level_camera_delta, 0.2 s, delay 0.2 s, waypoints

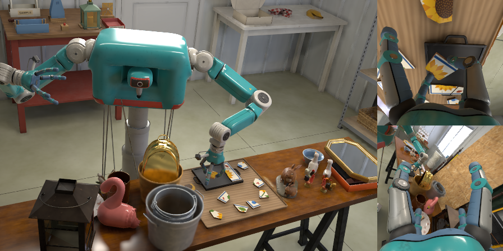R -424 776 1486, 99 7 -15, -16 5 -99, 126, tips 0 -73 123, 72 0 123, 0 72 123, -72 0 123. L 228 1145 1519, -3 100 0, -96 -3 29, 41, tips 0 27 123, 90 0 113, 0 -28 123, -89 0 115. Base. Camera 1215, 6 51 86, 99 -11 0

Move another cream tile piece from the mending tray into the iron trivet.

R500500500 L550500501499402503485t500497499i500500500m500503500r496500496 B499500500
